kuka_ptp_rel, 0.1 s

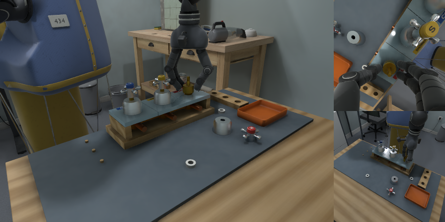R joints 123 15 -119 117 -59 20 0, 634 26 934, 0 0 -100, -99 -15 0, 36, tips 0 -30 177, 15 29 178, -15 29 178. Torso joints 597. Camera 941 -592 1165, -48 76 -43, 85 52 -3

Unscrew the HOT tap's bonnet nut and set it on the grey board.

PTP_REL {A1 -0.89, A2 0.46, A3 1.14, A4 -0.06, A5 -1.29, A6 -0.39, A7 10.18}
GRIP(36.5)
